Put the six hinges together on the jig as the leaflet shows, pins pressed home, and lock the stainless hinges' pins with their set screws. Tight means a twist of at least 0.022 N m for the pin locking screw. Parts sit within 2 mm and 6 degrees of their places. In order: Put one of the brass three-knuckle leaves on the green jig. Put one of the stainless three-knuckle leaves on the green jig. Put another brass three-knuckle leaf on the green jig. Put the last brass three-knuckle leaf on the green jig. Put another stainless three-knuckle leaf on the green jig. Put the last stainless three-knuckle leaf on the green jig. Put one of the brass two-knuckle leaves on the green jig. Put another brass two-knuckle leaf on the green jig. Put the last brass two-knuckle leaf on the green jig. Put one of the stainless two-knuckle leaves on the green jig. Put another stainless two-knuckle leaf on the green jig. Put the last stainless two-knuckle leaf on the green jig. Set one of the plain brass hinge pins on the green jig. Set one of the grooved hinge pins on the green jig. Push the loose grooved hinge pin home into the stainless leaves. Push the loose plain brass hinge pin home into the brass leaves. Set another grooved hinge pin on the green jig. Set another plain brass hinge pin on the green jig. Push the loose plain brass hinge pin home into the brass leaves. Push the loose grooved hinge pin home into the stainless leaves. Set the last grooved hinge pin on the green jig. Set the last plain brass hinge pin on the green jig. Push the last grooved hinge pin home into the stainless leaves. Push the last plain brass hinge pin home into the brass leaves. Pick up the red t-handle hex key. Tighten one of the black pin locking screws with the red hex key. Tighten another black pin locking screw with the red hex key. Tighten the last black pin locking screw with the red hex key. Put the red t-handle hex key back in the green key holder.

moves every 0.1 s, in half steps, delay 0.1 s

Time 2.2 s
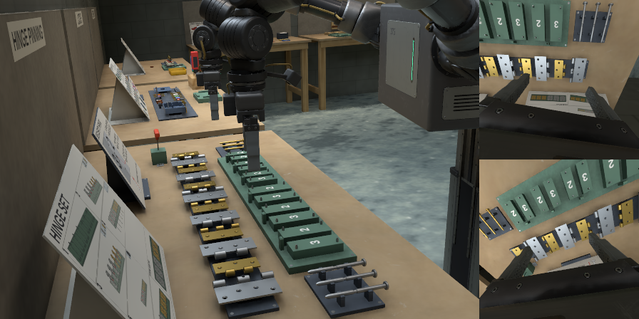C518 R479580604500600500505500400110e524495644 L503571470500600500505500400110e555486440

hold
R500496500 L500496500
R500486500e500486500 L500486500e500486500
R500470500e500470500 L500470500e500470500
R500456500e500456500 L502456501e500456500
R502446501e502450501 L502446501e502450501
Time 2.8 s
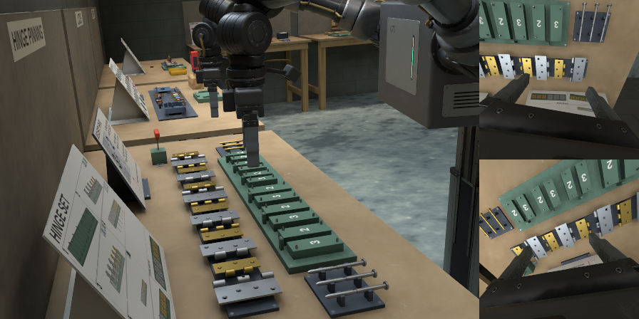C518 R478577604500600500505500400110e524492644 L503568470500600500505500400110e555484440

R502442501e503448499 L502442501e502448501
R500448500e500452500 L500448500e502452501
R500456500e500456500 L500456500e500456500
R500458500e500456500 L500458500e500456500
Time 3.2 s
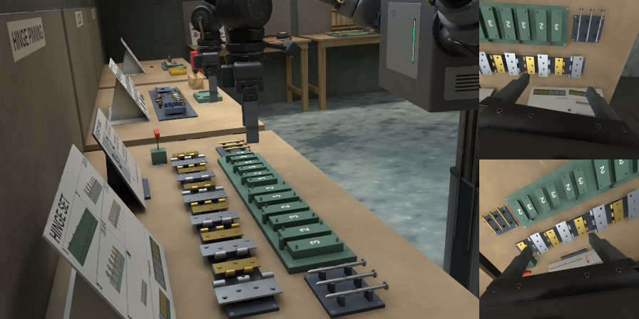C518 R479566604500600500505500400110e525482644 L503557470500600500505500400110e555474440

R500458500e500456500 L500458500e500456500
R500454500e500456500 L500454500e500456500
R502454501e500454500 L502452501e500456500
R502456501e500456500 L502456501e500456500
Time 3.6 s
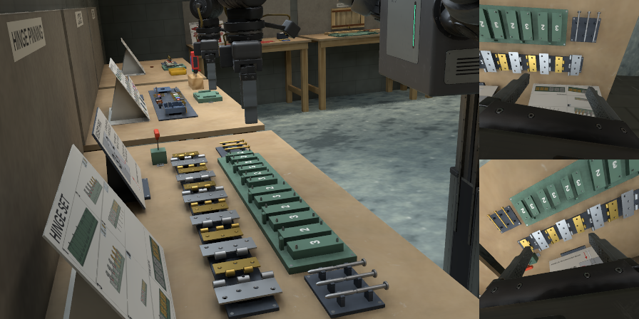C518 R478557604500600500505500400110e525473643 L503549470500600500505500400110e555465440

R500456500e500456500 L500458500e500456500
R500460500e499458502 L500460500e498458499
R500470500e497464501 L500468500e496462498
R500484500 L500484500e496478498
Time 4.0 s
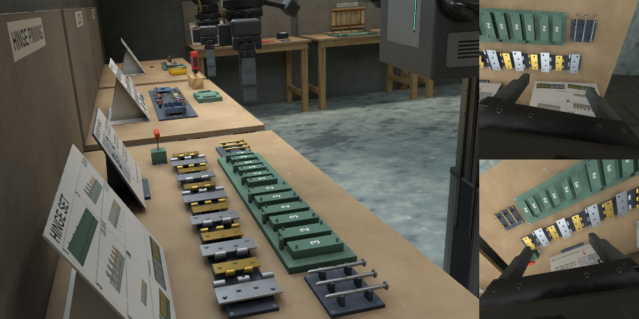C518 R479548604500600500505500400110e525464643 L503540470500600500505500400110e555456440

R500494500
L500500500
hold
hold
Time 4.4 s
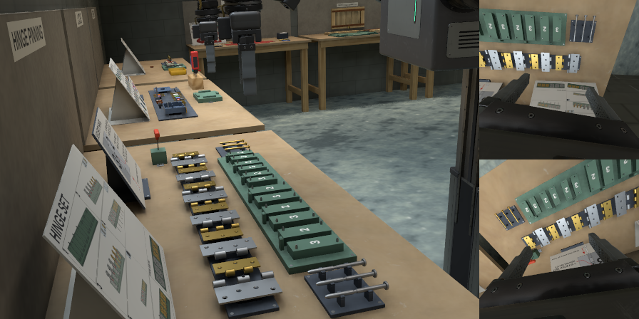C518 R479547604500600500505500400110e524462644 L503538470500600500505500400110e555453440

hold
B502500502
B512500512
B526501526
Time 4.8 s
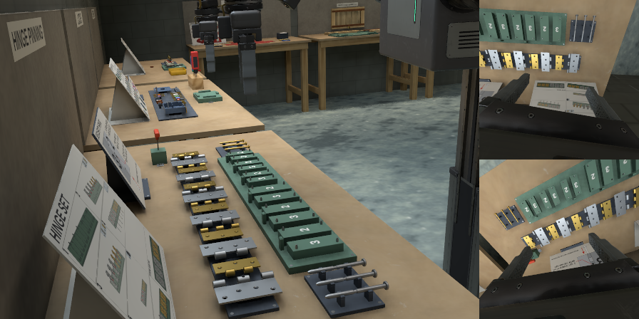C518 R478546604500600500505500400110e524462643 L503538469500600500506500400110e555453440

L492504494 B536501536
R484508491 B538501536
B530501529
R503498499 B516500517
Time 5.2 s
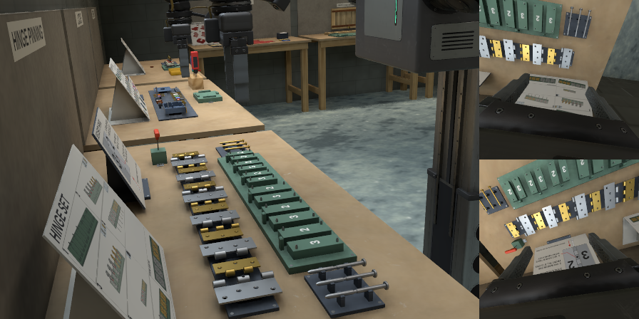C518 R458547586500600500515500401110e503462632 L497538454500600500516500401110e553453432

R518490508 L518490510
hold
hold
R525492509
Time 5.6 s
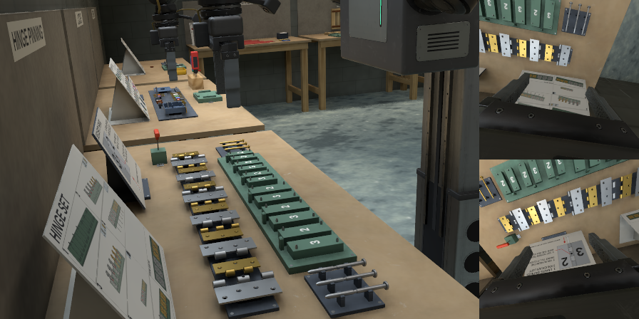C518 R455547583501600500517500401110e498461630 L495538452500600500517500402110e555453428

hold
hold
hold
hold
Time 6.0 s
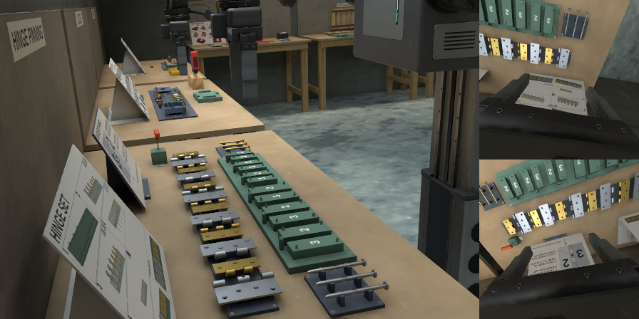C518 R459545583499600500517500401110e498462628 L500537453499600500517500402110e554453429

hold
hold
R521504496499482502500 L518506504499516502500
R517524481502460501500 L510530498502538501500
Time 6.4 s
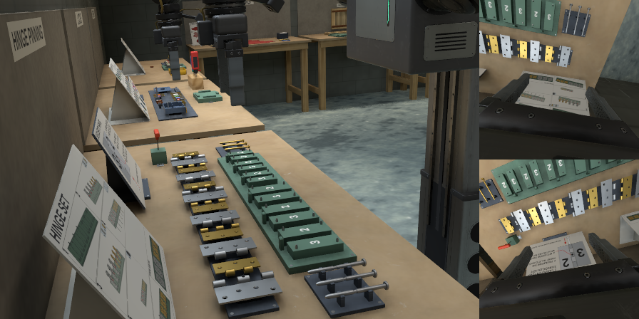C518 R456547583500600500518500402110e497462628 L497538453500600500516500401110e553453429

R509556465503428499500 L495564491502570501500
R506578452503402499500 L487588490502594501500e489550480
R514590447503386499500e492526448 L491600492504610502500e484568476
R523586447503380499460e491530441 L499598493503616503465e487574475
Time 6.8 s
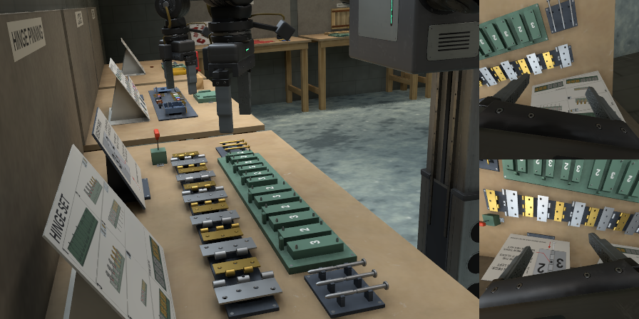C518 R459558576500600501566501425110e496466623 L497551452500600501466501406110e551459428

R530582447503378499460e487550444 L505594493502618505500e486576476
R530580447503380499460e488558447 L505594493501616507500e489580480
R525586448503380499467e492564444 L501598494502618505500e489572486
R518588449503380497500e495566443 L496598494502618505500e491568490
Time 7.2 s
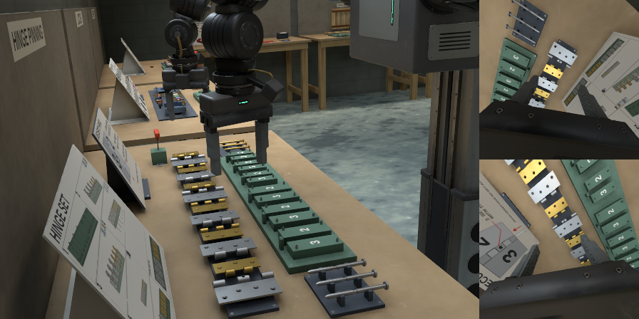C518 R465575565499600503600501498073e494474611 L497571451499600503409500460075e548474423

R517588446504380495500e497570442 L494598493501616507500e492564494
R521586448504380495500e504572436 L499598493500616509500e490566498
R525584448504380495500e510572439 L501596492500616509500e488564501
R525582448504380495500e514578438 L503596493500618509500e492568503
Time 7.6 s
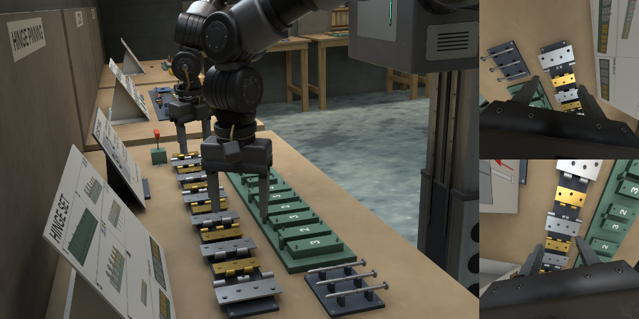C518 R468593555499600506569496572061e493488599 L496591449498600505408497538075e546488422

R523582449504382495500e519584443 L501594494500614509500e490564502
R520582450504386495500e524588445 L498592495500610509500e494566504
R515570461504410495500e524574456 L497574497500584509500e497556507
R511554474503438497500e521558468 L499556497499556506500e497540507
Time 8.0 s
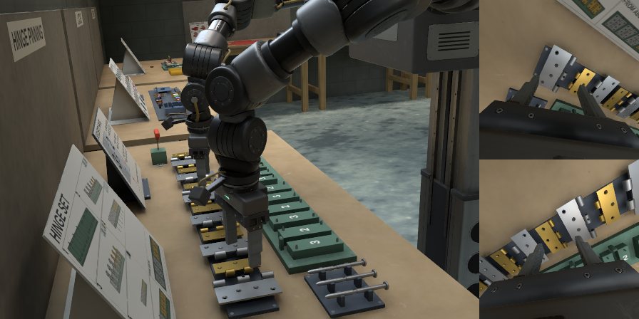C518 R473609545498600508497492600061e497504587 L496609448498600508460492591075e543501423

R506538487500468500500 L501538498498528504500e494522508
R503530497 L502528501499510502500
R499518502 L501516503
L499506502
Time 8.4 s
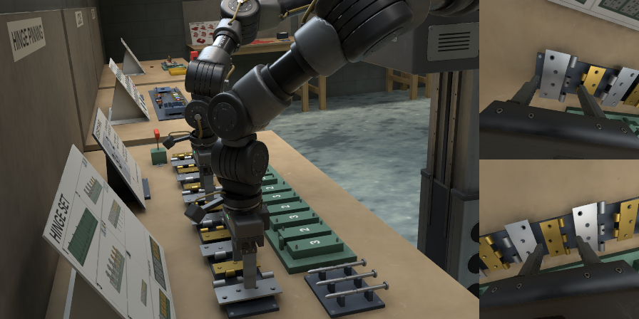C518 R474617542497600508477492597061e500513582 L497617447497600508477492597075e542507425

hold
hold
hold
hold
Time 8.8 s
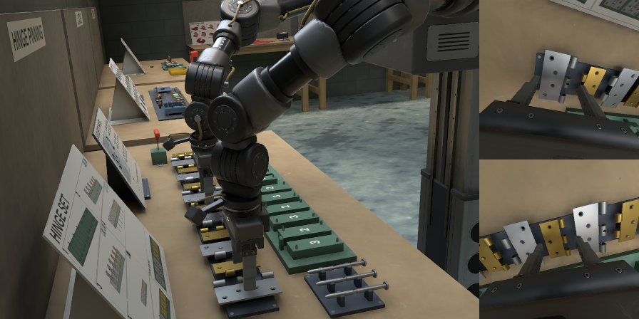C518 R474617542497600508477492597061e500514582 L496618447497600508477492597075e542508425

hold
hold
hold
R503510499501500498500 L503510499
R505520498 L503520497501500498500
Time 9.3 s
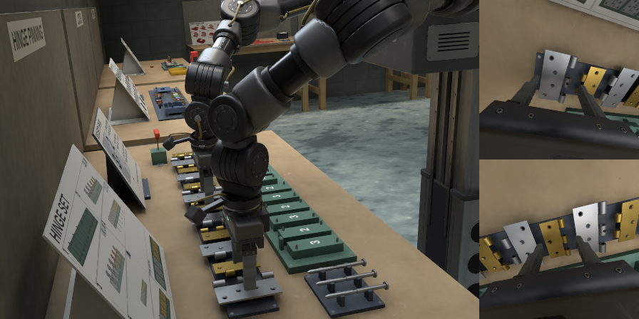C518 R474617542497600508477492597061e500514582 L496617447497600508477492597075e542508425

R506528496 L505530498
R504532495501502498500e517538486 L505532498
R503532497e517538486 L503530499
R503526499e513528490 L500524500
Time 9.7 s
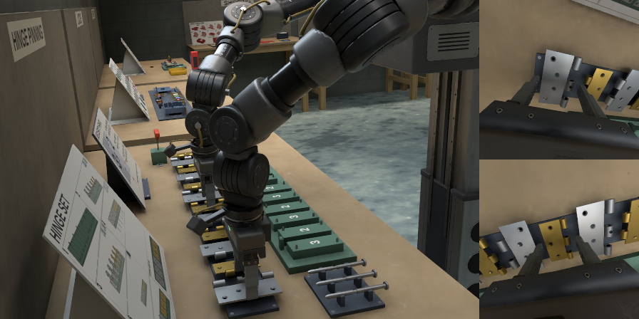C518 R474622542498600508477492597061e502519580 L497622447498600508477492597075e542511426

Re506512496 L502514501
R501504503
hold
L500500500
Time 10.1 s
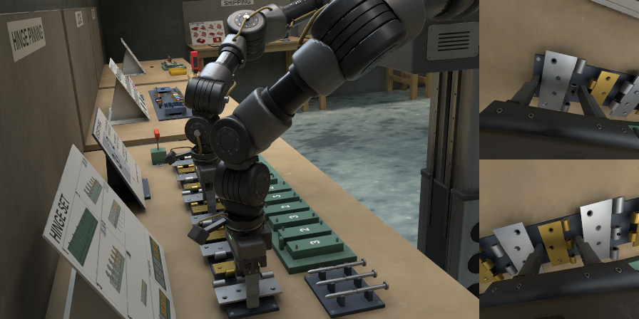C518 R475626541499600508478492597061e504523579 L497626447498600508477492597075e541513427

hold
R498500499500500500460 L500500500500500500460
R498500499500500500460 L500500500500500500460
R500500500500500500460 L500500500500500500460
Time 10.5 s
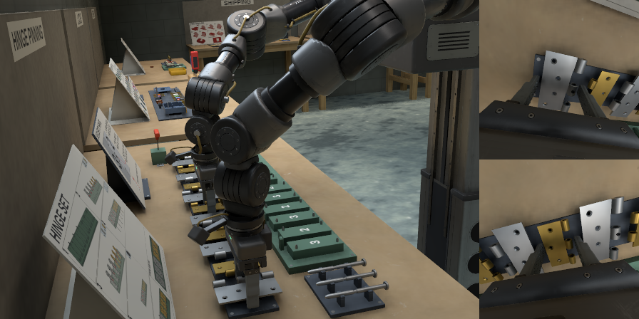C518 R475626542499600508478492597051e504523579 L497626447498600508477492597073e541514427

R502500501500500500490 L500498500500500500460
R502500501500500500490 L500498500500500500490
R500500500500500500490 L500498500500500500490
L500498500500500500490
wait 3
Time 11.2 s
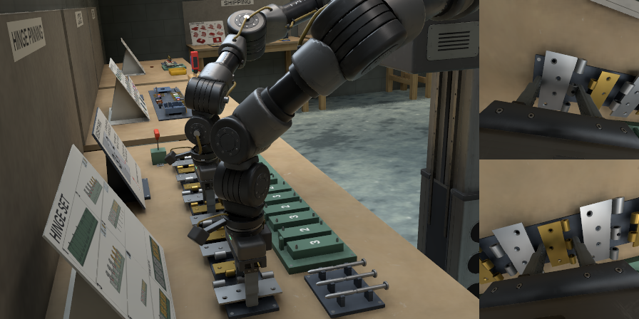C518 R475626542499600508478492597050e504523579 L497626447498600508477492597064e541514427

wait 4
L499496502
hold
hold
hold
R502488501 L502478501
R502474501 L505456502
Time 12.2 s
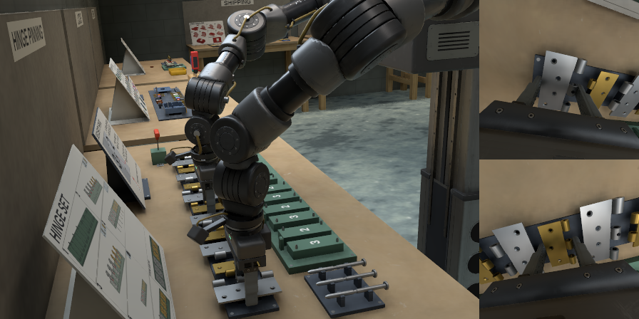C518 R475626542499600508478492597050e504523579 L497626447498600508477492597064e541513427

R499452502 L526434505
R502438501 L552432512
R502442501 L562452514
R504460502 L557478514e538498469
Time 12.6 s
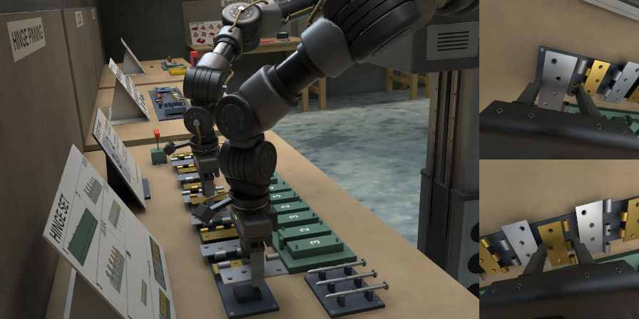C518 R474618541499600508478492597050e501517582 L502615448498600508477492597064e546506422

R502480501 L534496508e526510481
L512500503
R497500501
hold
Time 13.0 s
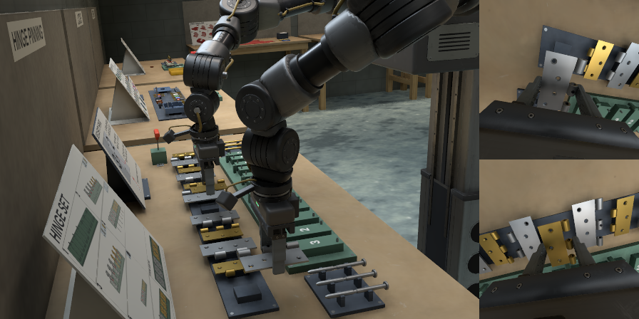C518 R475612541499600508478492597050e499513583 L509613450498600508477492597064e551506417

hold
hold
hold
R502498501 L503500499
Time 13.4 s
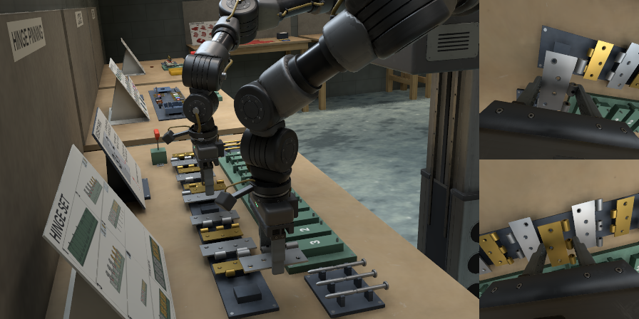C518 R475613542499600508478492597050e500513583 L509613450498600508477492597064e551506417

hold
hold
hold
B501500499
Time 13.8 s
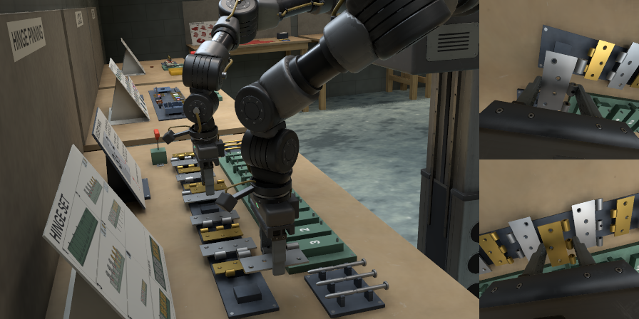C518 R475613542499600508478492597050e499513583 L509613450498600508477492597064e552506417

B501500489
R500500500 B500500472
L498498505 B499500455
R499500508 B500500448
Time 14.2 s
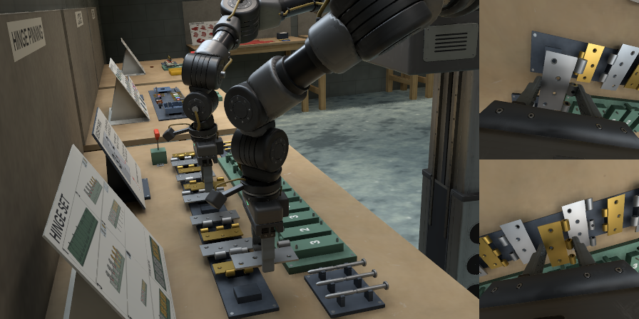C518 R474613548499600509483491598050e500513587 L504613455498600509482491598064e546506419

L499496508 B500500451
B500500466
B500500485
R505496489 L505500489
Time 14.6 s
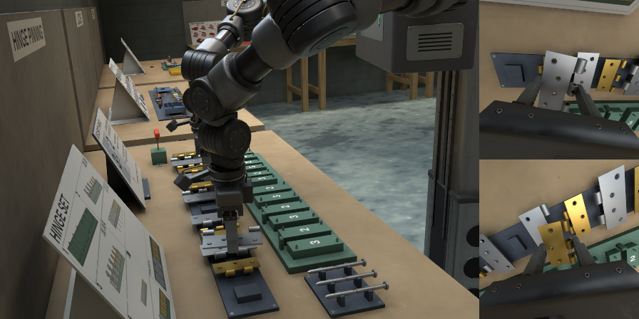C518 R473613568501600508495492600050e505513603 L490613471500600508495492600064e527506431

L504500491
R502498496502500501500
L500496504
hold
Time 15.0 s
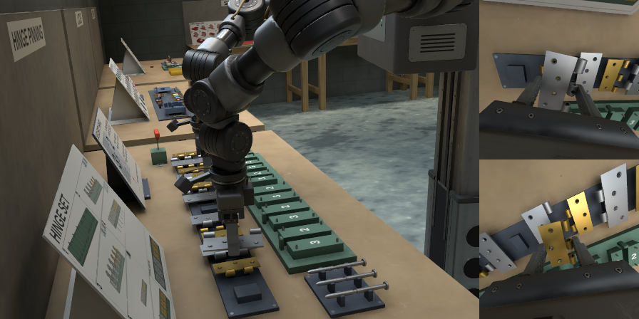C518 R474612566500600509495491599050e505513603 L491613469500600509494491599064e527506430

hold
hold
hold
hold
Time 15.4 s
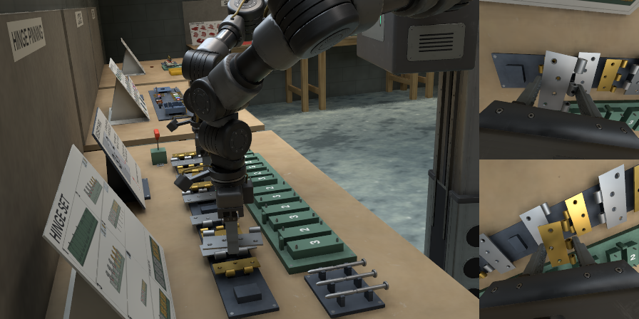C518 R474613567500600509495491600050e505513603 L491613470500600508494492600064e527506430

hold
R511498516500498500500 L512496518500498500500
R522498529500496500500 L526498535500496500500
R538498552502494501500 L546498560502494501500
